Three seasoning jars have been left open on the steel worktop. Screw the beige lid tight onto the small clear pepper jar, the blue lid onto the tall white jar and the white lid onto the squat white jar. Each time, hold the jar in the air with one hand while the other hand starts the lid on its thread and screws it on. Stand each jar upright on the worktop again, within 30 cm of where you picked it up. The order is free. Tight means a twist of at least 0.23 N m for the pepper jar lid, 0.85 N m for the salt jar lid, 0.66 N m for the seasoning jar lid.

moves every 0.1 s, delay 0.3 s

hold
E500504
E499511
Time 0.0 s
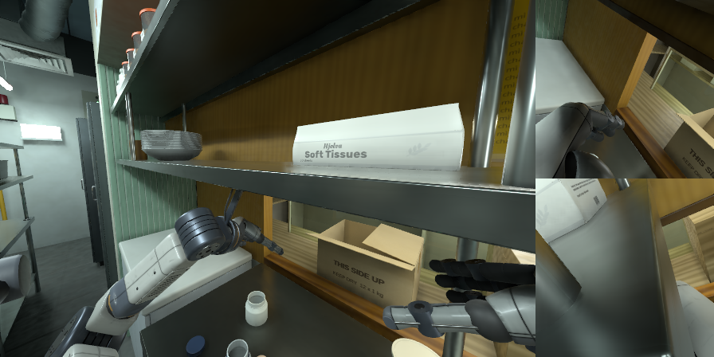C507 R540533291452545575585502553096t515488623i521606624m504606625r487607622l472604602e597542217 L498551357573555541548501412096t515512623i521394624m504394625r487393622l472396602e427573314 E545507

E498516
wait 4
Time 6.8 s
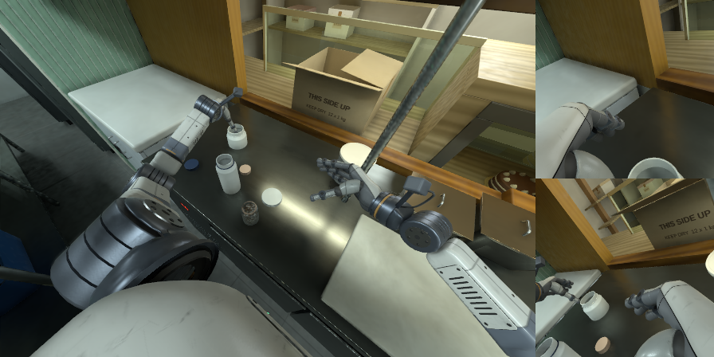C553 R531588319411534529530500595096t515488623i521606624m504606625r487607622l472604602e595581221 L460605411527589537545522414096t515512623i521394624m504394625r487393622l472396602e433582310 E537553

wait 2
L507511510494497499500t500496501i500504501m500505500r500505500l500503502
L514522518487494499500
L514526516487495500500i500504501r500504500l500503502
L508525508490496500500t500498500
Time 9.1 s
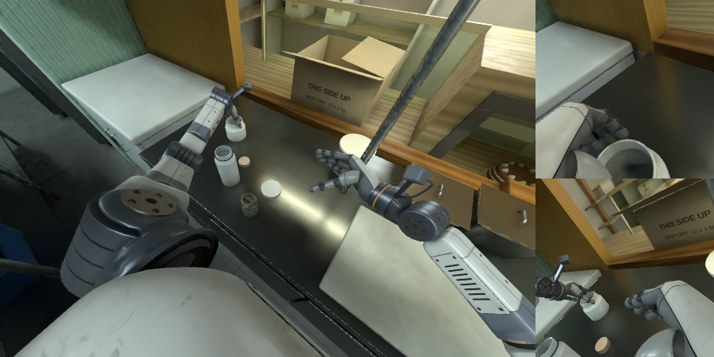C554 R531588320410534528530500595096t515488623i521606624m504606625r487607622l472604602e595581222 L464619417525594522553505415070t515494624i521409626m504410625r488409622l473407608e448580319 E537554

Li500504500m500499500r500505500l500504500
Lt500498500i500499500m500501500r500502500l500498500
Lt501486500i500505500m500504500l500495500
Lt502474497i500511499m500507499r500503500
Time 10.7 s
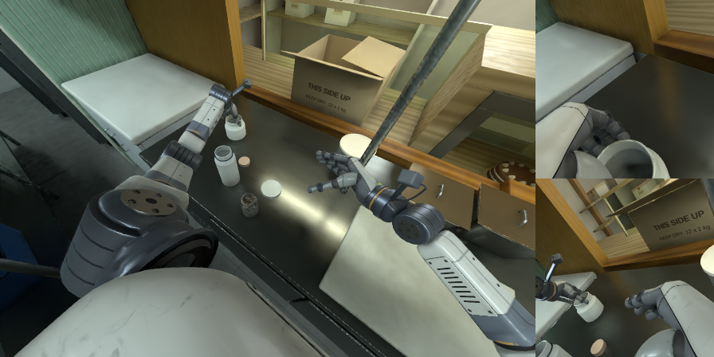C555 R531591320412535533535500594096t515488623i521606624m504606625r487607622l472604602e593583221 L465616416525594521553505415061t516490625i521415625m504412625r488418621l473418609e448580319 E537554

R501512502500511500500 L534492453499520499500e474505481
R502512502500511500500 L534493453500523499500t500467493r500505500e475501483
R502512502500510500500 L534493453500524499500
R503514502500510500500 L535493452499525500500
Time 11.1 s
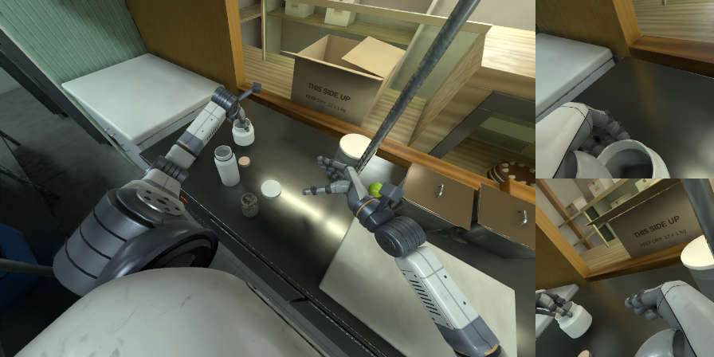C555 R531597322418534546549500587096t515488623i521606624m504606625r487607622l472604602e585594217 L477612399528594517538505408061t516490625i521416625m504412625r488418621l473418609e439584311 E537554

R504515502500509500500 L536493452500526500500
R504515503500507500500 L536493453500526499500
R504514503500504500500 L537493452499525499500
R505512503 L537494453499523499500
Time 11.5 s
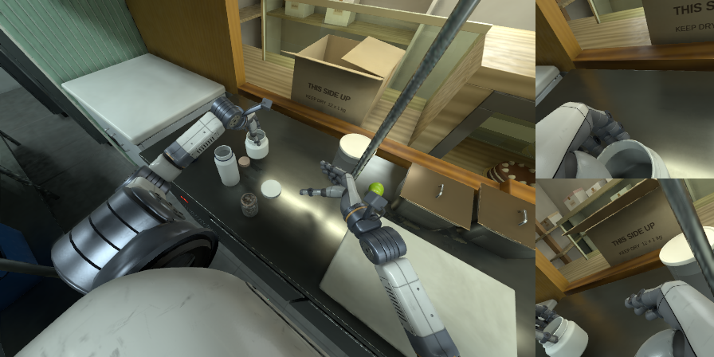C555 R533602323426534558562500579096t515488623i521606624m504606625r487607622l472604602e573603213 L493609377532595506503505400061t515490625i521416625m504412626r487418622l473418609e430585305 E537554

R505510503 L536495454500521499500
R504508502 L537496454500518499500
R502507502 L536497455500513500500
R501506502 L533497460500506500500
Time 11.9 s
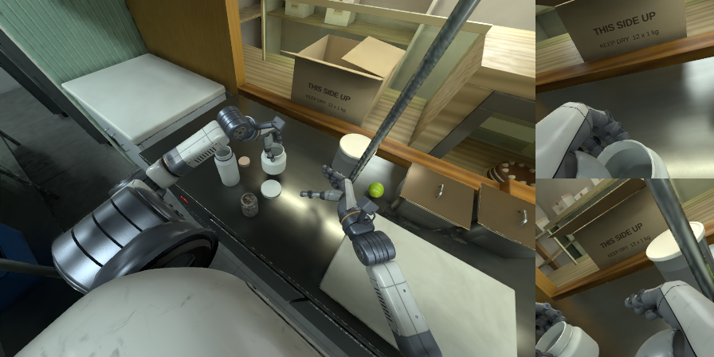C555 R535608325429534562566500575096t515488623i521606624m504606625r487607622l472604602e568605212 L508607356533594494467505406061t515490624i521416625m504412626r487418622l473418609e428585303 E537554

R501504502 L523497472
L510497487
hold
hold
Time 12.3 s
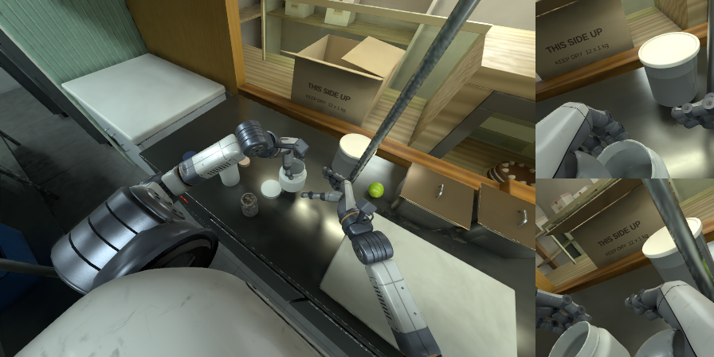C555 R536611326429534562566500575096t515488623i521606624m504606625r487607622l472604602e569605212 L523607337531594489453505412061t515490624i521416625m504412626r487418622l473418609e434589304 E537554

hold
R492504504
R483509510
R477512517
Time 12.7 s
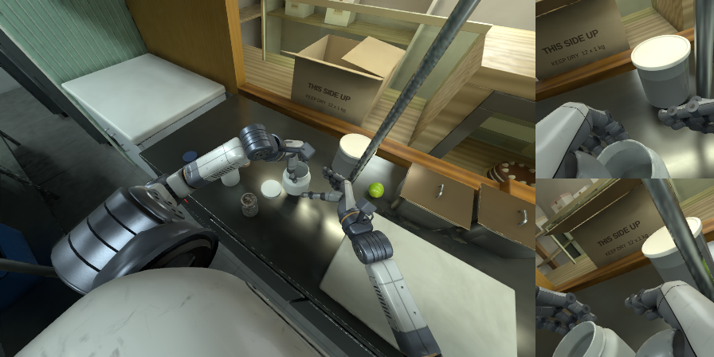C555 R536611326429534562566500575096t515488623i521606624m504606625r487607622l472604602e569605212 L524607335531594489453505412061t515490624i521416625m504412626r487418622l473418609e437591304 E537554

R477512520 L500499500
R480510517
R485507512 L500499500
R492504506
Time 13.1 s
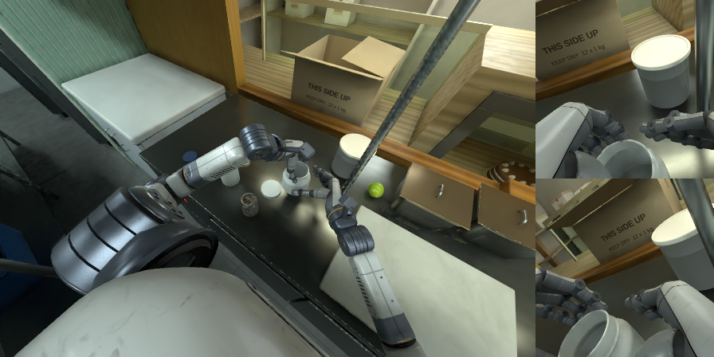C555 R528615331429534561565500576096t515488623i521606624m504606625r487607622l472604602e562607217 L524607336531594489453505412061t515490624i521416625m504412626r487418622l473418609e436591304 E537554

R498501502
hold
hold
Lt500467493m501511498
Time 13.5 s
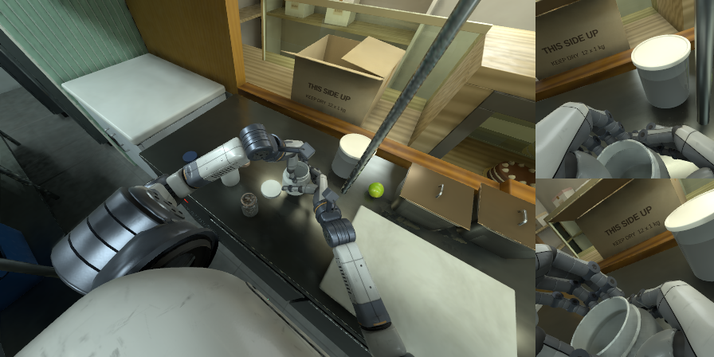C555 R523618336429534562566500576096t515488623i521606624m504606625r487607622l472604602e555609222 L524607336531594489453505412061t515490624i521416625m504412626r487418622l473418609e437591304 E537554

hold
Rt500505501i500495501m500495500r500495500l500497502
hold
Ri500493501m500495500r500495500l500497502
Rt500507500i500494500m500495500r500495500l500496502
Ri500495500m500495500r500495500
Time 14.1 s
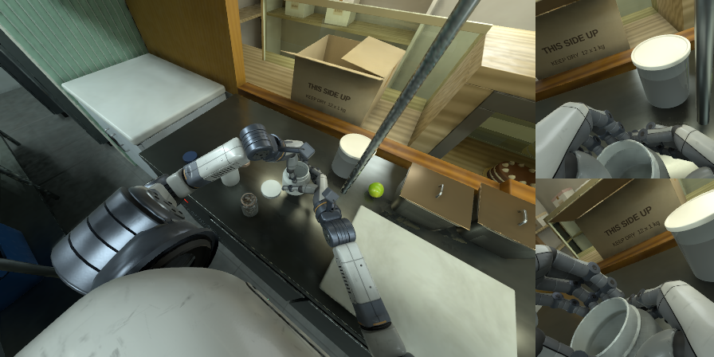C555 R523618336429534562566500575096t515489623i521604625m504605625r488605622l472604603e555609222 L524607336531594489453505412061t514490624i521416625m504412625r487418622l473418609e436591304 E537554

Rt500506500i500496500m500495500r500495500l500497501
Rt500499500i500501500m500495500r500495500
Rm500495500r500495500
Rt500516501i500493501m500498500r500499500l500495503
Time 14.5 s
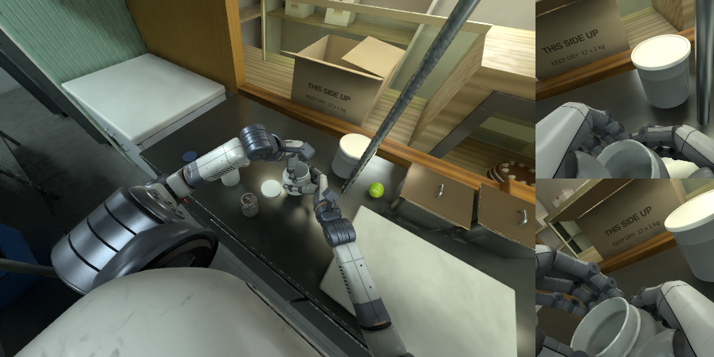C555 R523618336429534562566500575085t515497624i521596625m504598625r488598622l472599605e555609222 L524607336531594489453505412061t514490624i521416625m504412625r487417622l473418609e436591304 E537554

Rt502544497i499478501m500492500r500496500
Rt504564485i499467498m500485499r500492501
Rt505568480i499463497m500481498r500490501
Ri499462496m500480498
hold
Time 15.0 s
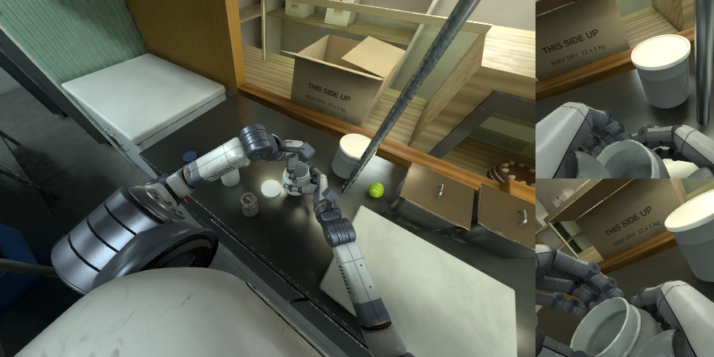C555 R523618336429534562566500576081t515499624i521595626m504596625r487596621l472594607e555609222 L524607336531594489453505412061t514490624i521416625m504412625r487417622l473418609e436591304 E537554

R501500500500501500500 Lt502467493r501506499
hold
hold
L500500500t501483499i499509500m500506500r500503500
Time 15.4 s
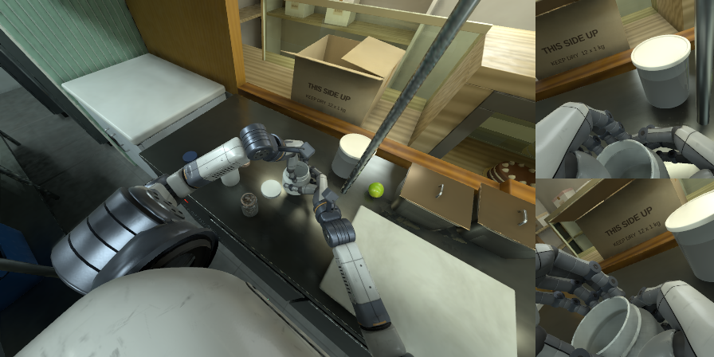C555 R523618336429534562566500575079t516501625i520595625m503596625r487596622l472592608e555609222 L524607336531594489453505412061t514490624i521416625m504412625r487417622l473418609e437591304 E537554

Lt500501500i500501500m500501500r499500500
Lt500502500i500498500m500498500r500498500l500498500
L499499499t500504500i500496500m500496500r500496500l501498500
Lt500512500i500490500m500490500r501489500l500491499
Lt501518499i500484499m500482499r500482500l500485496
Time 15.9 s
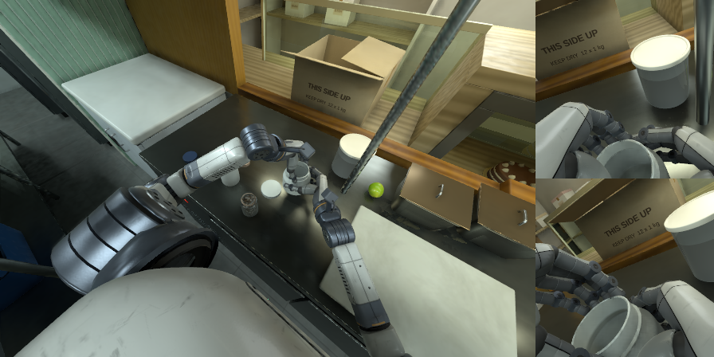C555 R523618336429534562566500575079t516501625i520596625m503596625r487596622l472592608e554609222 L524607336531594489453505412063t514491624i521415626m504411626r487417622l473418609e437591304 E537554

Lt501513499i500488499m500488499r500486500
R499498500 Lt501505500i500494500m500497500l500491496
Lm500503500
Rt503565479i501460496m502478498r502490501 Lm500503500
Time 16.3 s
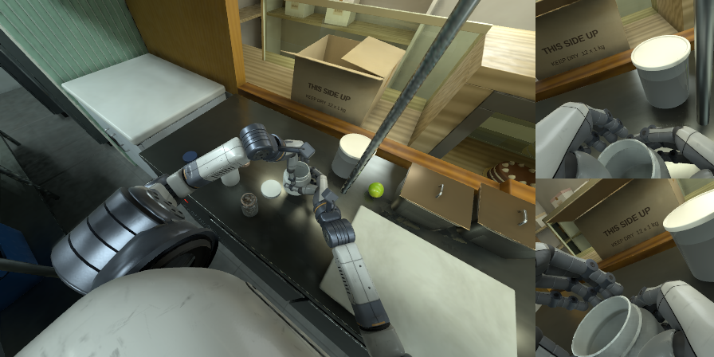C555 R523618336430534562566500575079t516502625i520596625m503596625r486596622l472592608e554609222 L524607336531594489453505412086t514503624i521404626m504400626r487405622l473408608e437591304 E537554

L500496500i500501500
L500490500
L495492500501499502500
L485503501502497505500
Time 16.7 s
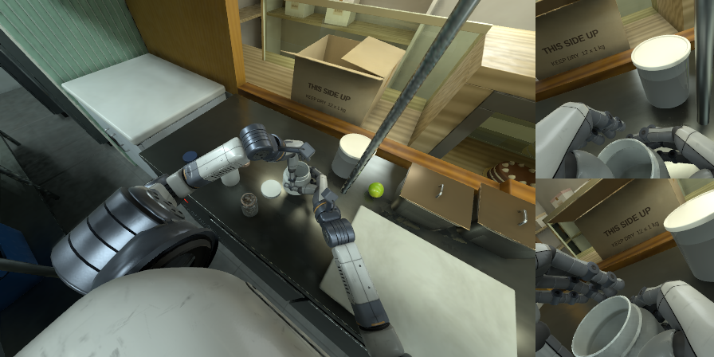C555 R523618336429534562566500575079t516502625i520596625m503596625r487596622l472592608e554609222 L524607336531594489453505412096t515509624i521397625m504397625r487398622l473399604e437591304 E537554

L476515502504494510500
L470524502506491515500
L468527502507490517500
Rt508565480 L469525502506492515500
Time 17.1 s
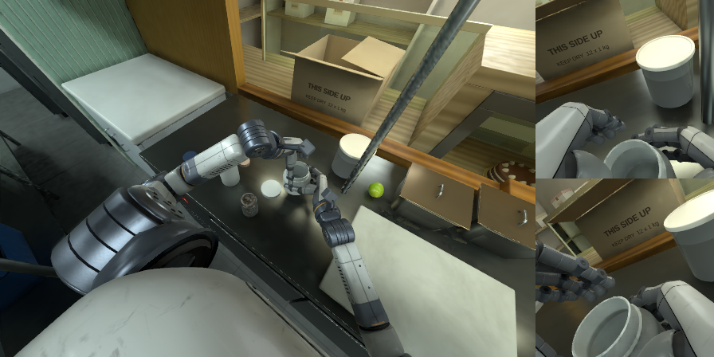C555 R523618336429534562566500575079t513501624i521595625m504596625r488597622l472592608e554609222 L521605336528596491455505411095t515508624i521398625m504398625r487398622l472399604e435589304 E537554

L476518501504494510500
L489508500
hold
hold
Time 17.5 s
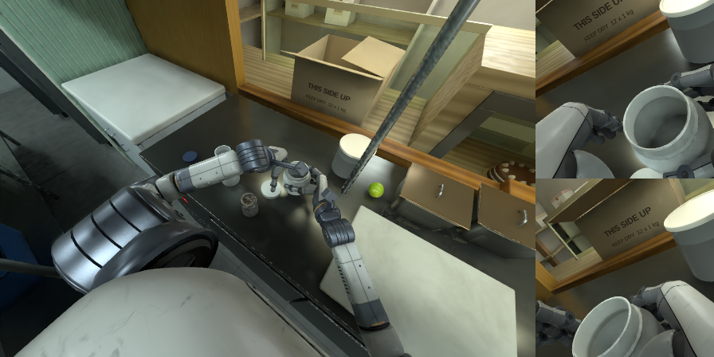C555 R523618336429534562566500575079t513501624i521595625m504596625r488597622l472592608e554609222 L507616338507600503466505406095t515508624i521398625m504398625r487398622l473399604e430588301 E537554

L501518502499500502500
L501535504498500503500
L501538503497501502500
L501534502498501501500e501505495
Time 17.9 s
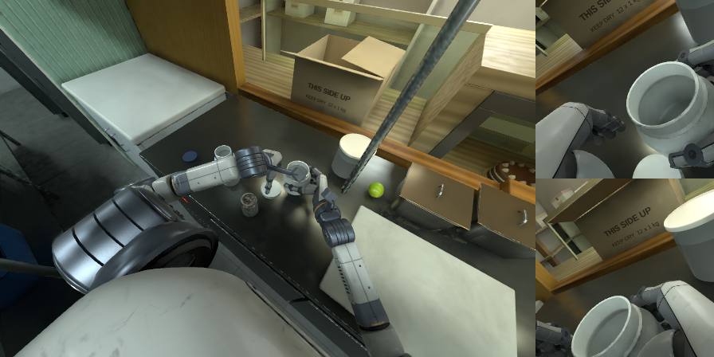C555 R523618336429534562566500575079t515501624i521595625m504596625r488596622l472592608e554609222 L504618338503600504468505405095t515508624i521398625m504398625r487398622l473399604e429588300 E537554

L500526501499500500500
L500518500
L500509499500500500500
hold
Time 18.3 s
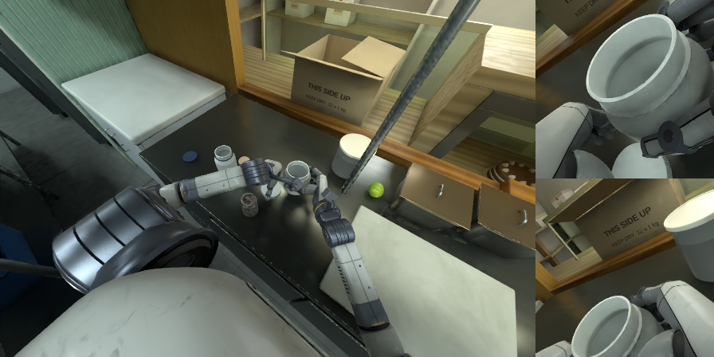C555 R523618336429534562566500575079t515501624i521595625m504596625r488596622l472592608e554609222 L504633339500600501468500405095t515508624i521398625m504398625r487398622l472399604e430591298 E537554

hold
hold
hold
L501499501t500495500i500506500m500506500r500504500l500504502
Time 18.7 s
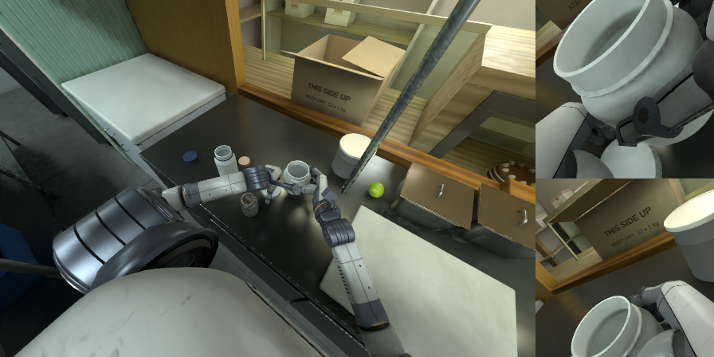C555 R523618336429534562566500575079t515501624i521595625m504596625r488596622l472592608e554609222 L504638339500600500468500405095t515508624i521398625m504398625r487398622l472399604e430592296 E537554

hold
L501500501t500495500i500505500m500505500r500504500
Lt500496500i500505500m500505500r500504500l500502501
Lt500495500i500506500m500505500r500504500l500502501
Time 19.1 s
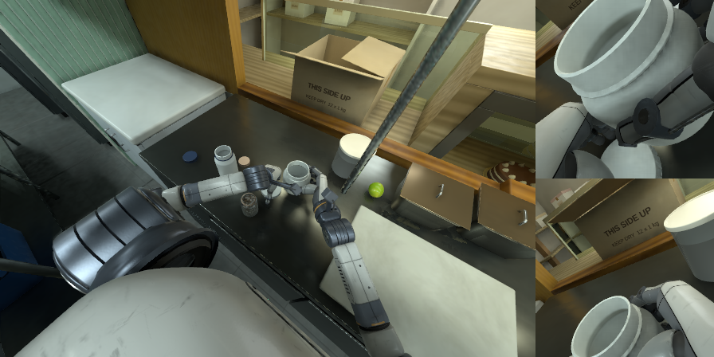C555 R523618336429534562566500575079t515501624i521595625m504596625r488596622l472592608e554609222 L505638339500600500468500405093t515507624i521400625m504399625r487399622l473399604e430592296 E537554

Lt500495500m500505500r500504500l500502501
Lt500495500i500505500m500505500r500504500l500504502
Lt500495500i500505500m500505500r500504500l500504502
Lt500501500i500501500m500500501r500504500l500504502
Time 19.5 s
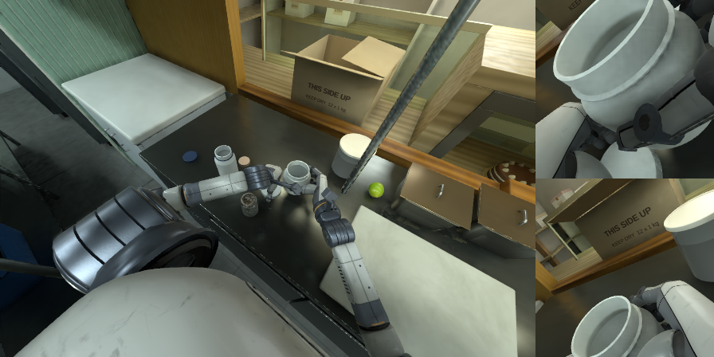C555 R523618336429534562566500575079t515501624i521595625m504596625r488596622l472592608e554609222 L505638340500600500468500405078t515501624i521408625m504407625r487404622l472403606e431592297 E537554

Lt500492500i500503500m500501500r500508500l500507501
Lt500484501i500506501m500503500
Lt501478499i500510500m500506499l500503500
Rt507565480m500479498r500491500 Lt501481499
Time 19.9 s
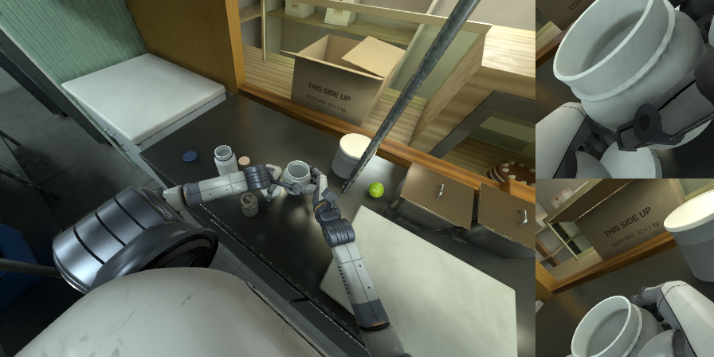C555 R523618336429534562566500575079t515501624i521595625m504596625r488596622l472592608e554609222 L505638340500600500468500405073t515498624i521412625m504410625r487409622l472408608e431592297 E537554

Li499511499m500507499r500503500
L500499500i499511500l500501500
R500494500i499460496r500490500e505493501 L500495499e500495500
R500486500e505485501 L500487500t500481500e500487500
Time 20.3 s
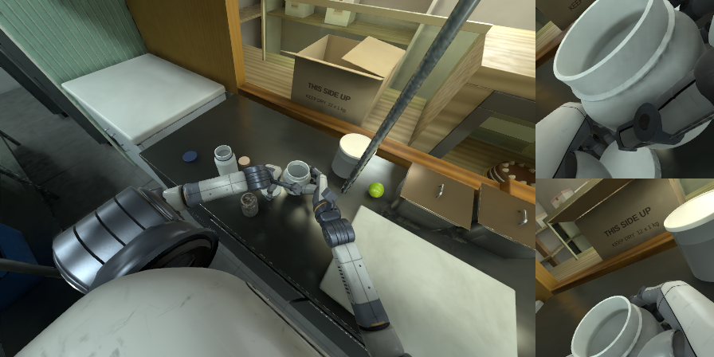C555 R523618336429534562566500575079t516501624i521595625m504596625r488596622l472592608e554609222 L505638340500600500468500405070t515495625i521411625m504409625r487414622l472414609e431592297 E537554

R501478500e502480500 L500480500e500480500
R500474499e501479500 L500475500e500478501
R500474499e501479500 L500475500e500479501
R500476500t503565480r501489501e500479500 L500477500e500479501
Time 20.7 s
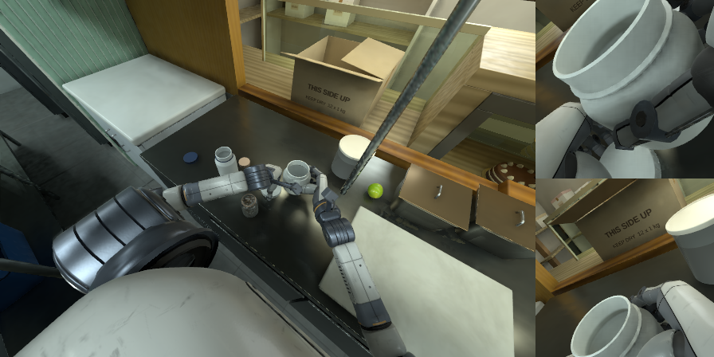C555 R523618336430534562566500575079t517501625i520596625m504596625r487596621l472592608e555609222 L505638340500600500468500405070t516496624i521412625m504410625r487415622l473415609e431592297 E537554

R500479500e500479500 L500480499e500479500
R500481500e500479500 L500482499e500480499
R500487500e499482499 L500488500e500483498
Rr502490500
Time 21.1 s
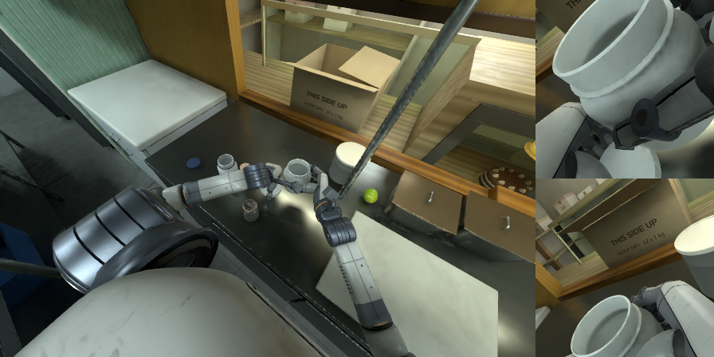C555 R523616336430534562566500575079t517501625i520596625m503596625r487596621l472592608e556609222 L505636340500600500468500405070t515496625i521412625m504410625r487415622l473415609e431592297 E537554

hold
Lt499481499
Rt502564480
hold
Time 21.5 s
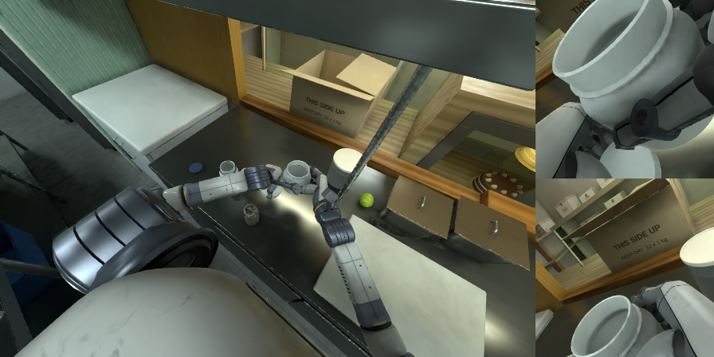C554 R523618336429534562566500575079t517501625i520596625m503596625r487596622l472592608e555609222 L505638340500600500468500405070t515496625i521412625m504410625r487415622l473415609e431592297 E537554

R501500500 L499496501
R504504500 L497490505502499499500
R508509500500499500500 L495482509506497497500
R511513500500498500500 L492475512511495493500
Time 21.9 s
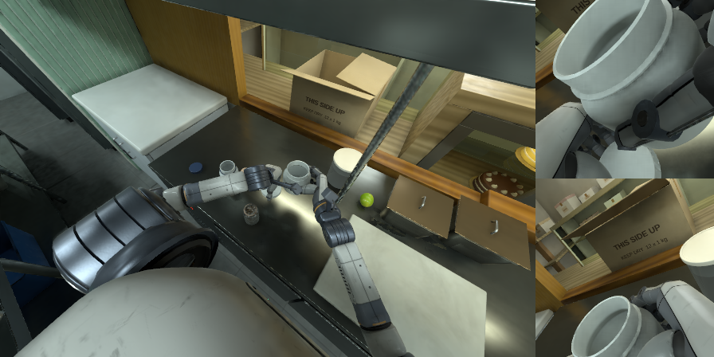C555 R523618336429534562566500575079t515501624i520596625m504596625r487596621l472592608e555609222 L505638340500600500468500405070t515496625i521412625m504410625r487415622l473415609e431592297 E537554

R510516503501496500500 L491470514516492490500
R505518508501494500500 L491469515517490488500
R499517514500493500500 L493467516514489489500
R490511518500493500500 L497465516507488491500
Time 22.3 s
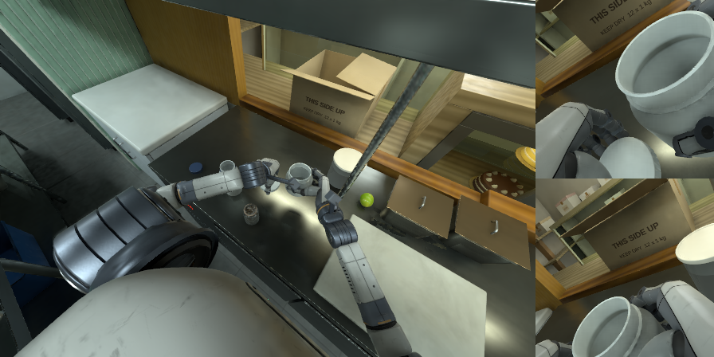C555 R526622336428534561565500576079t513501624i521595625m504596625r488596621l472592608e559608222 L503631344505599510472511405070t515496625i521412625m504410625r487415622l473415609e427590296 E537554

R483505519501493500500 L506468514500487495500
R480503519501493500500t507564480r500488501 L522476507492487500500e553525520
R481502519501494500500 L533488499487489504500e568524523
R482501518500495500500 L534501494487492505500
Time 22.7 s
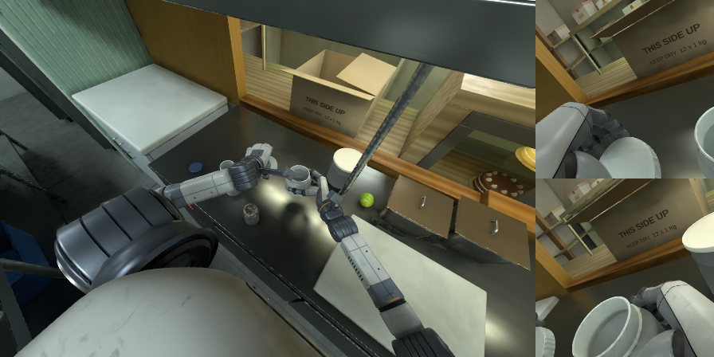C555 R525629341423533554557500582079t513501624i521595625m504596625r488597621l472592608e566602232 L501616351517594530492532406070t515496625i521412625m504410625r487415622l472415609e425590293 E537554

R484500514500497500500 L525507494490495505500
L512505497
R498499501
L500500499500500500500
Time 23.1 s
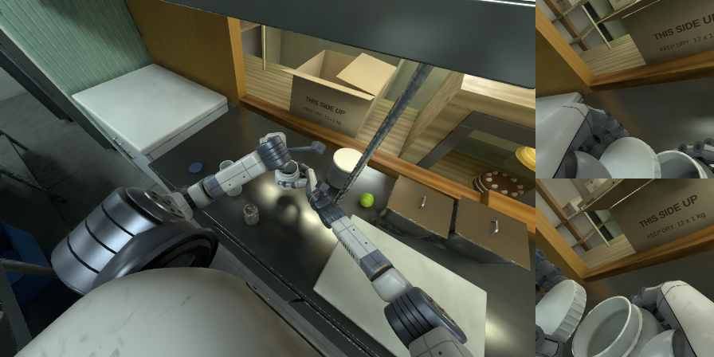C555 R516631349418532547549499587079t515501624i520595625m504596625r487596621l472592608e563595246 L512610351510598518507517402070t515496625i521412625m504410625r487415622l472415609e449599301 E537554

hold
hold
L500502500502500498500
L501504500503500498500
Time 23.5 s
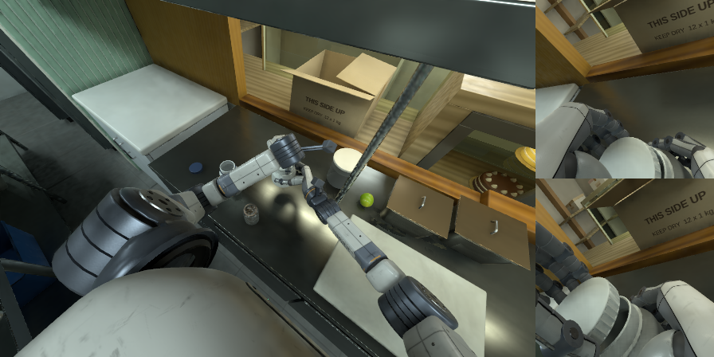C555 R514631351417532546548498588079t515501624i520596625m504596625r487596622l472592608e562594248 L515612351507599514509513401070t515496625i521412625m504410625r487415622l472415609e455599302 E537554

L501505501502500499500
L501506501
L500507500
L500506500
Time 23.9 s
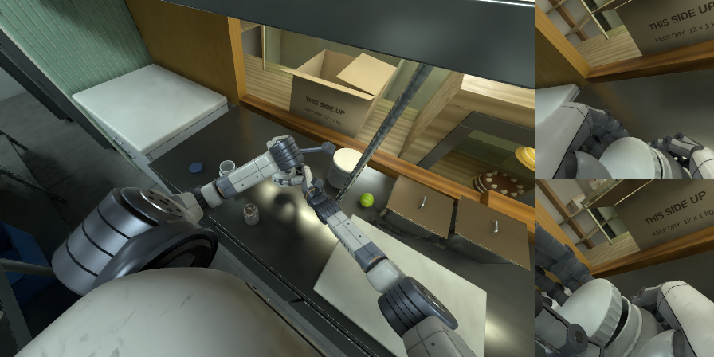C555 R514631351417532546548498588079t515501624i520595625m504596625r487596622l472592608e562594248 L515613351509598516509515402070t515496625i521412625m504410625r487415622l472415609e454600301 E537554

L500504501
L502502503
L502502504497500501500
L502502503494500503500
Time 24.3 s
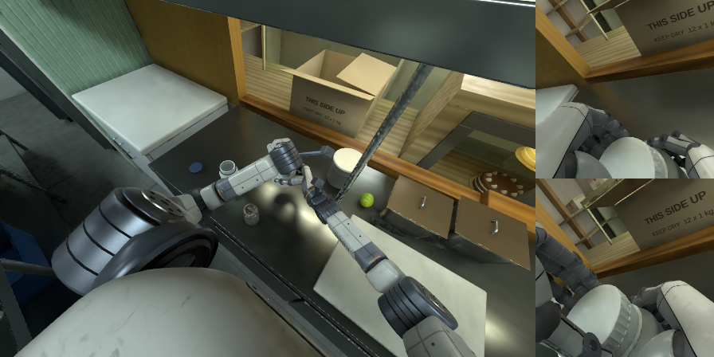C555 R514631351417532546548498588079t515501624i520595625m504596625r487596622l472592608e562594248 L515615351509598517509516402070t515496625i521412625m504410625r487415622l472415609e453600300 E537554

L501503502493500504500
L501503501493500504500
L501503500495500503500
L500503500496500502500
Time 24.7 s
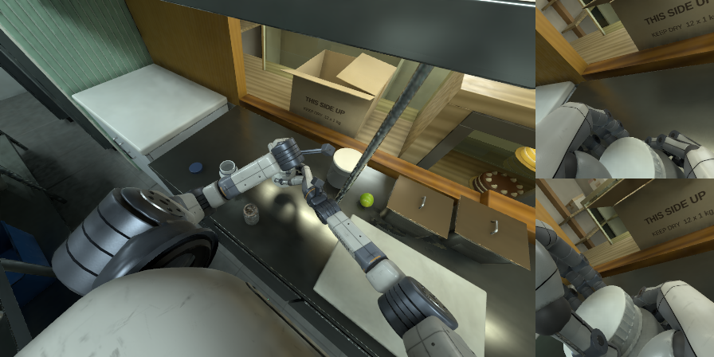C555 R514631351417532546548499588079t515501624i520595625m504596625r487596622l472592608e562594248 L516617352507599512509511401070t515496625i521412625m504410625r487415622l472415609e455600301 E537554

hold
hold
L499501499500514501500
L498501498500530501500
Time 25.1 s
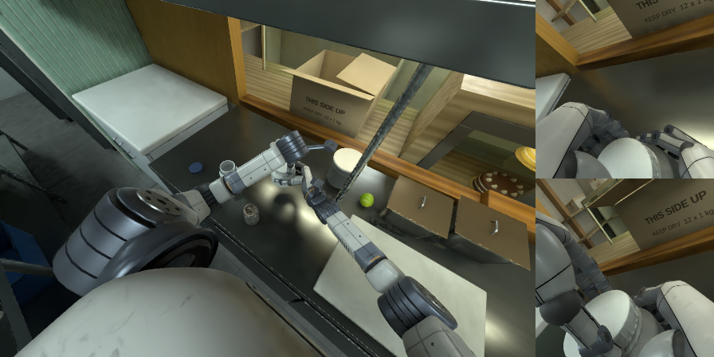C555 R514631351417532546548498588079t515501624i520595625m504596625r487596622l472592608e561594248 L516618352503600504508503400068t515495625i521414626m504410625r487414622l472415609e459599303 E537554

L497501498500544501500
L497501498501552501500t496482499i499508500m501506501r502503499
L497501498501556501500
L497501498501553501500
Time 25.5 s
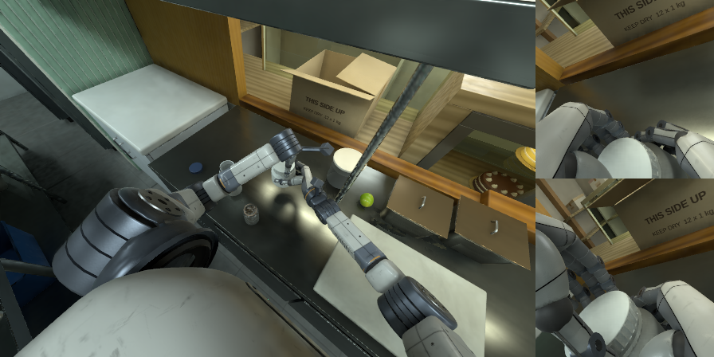C555 R514631351417532546548498588079t514501624i520595625m504596625r487596622l472592608e561594248 L516618352502600502486502401068t517495625i521414626m504410625r487414622l472415609e452598304 E537554

L497501499501551500500
L497501500500549500500e493472519
L496501501500548501500e504475522
L496501502501548501500e518488519
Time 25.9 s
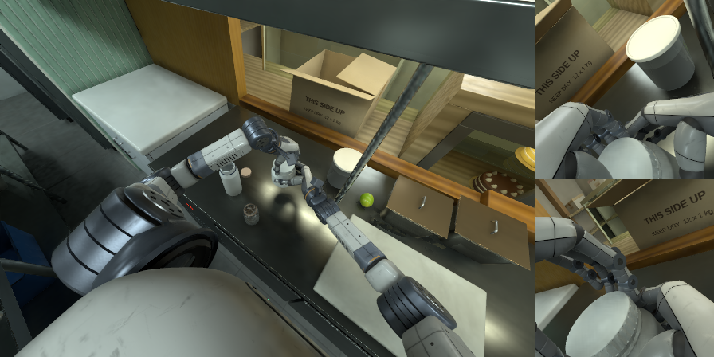C555 R514631351417532546548499588079t514501624i520596625m503596625r487596622l472592608e561594248 L516619350501600501419501441068t517495625i521414626m504410626r488414622l472415609e436587308 E537554

L497501502501549500500
L497501502500553501500
L497501502500555501500t495482499
L498501502500549501500
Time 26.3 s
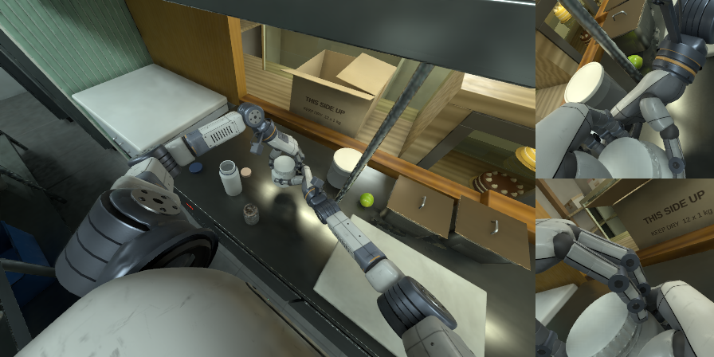C555 R514631351417532546549499587079t515501624i520596625m503596625r487596622l472592608e561594248 L514619350500600500400500509068t516495625i521413626m504410626r488414621l472415609e438578316 E537554

L499500502500540501500
L500500501501523500500
L501500500501508500500
hold
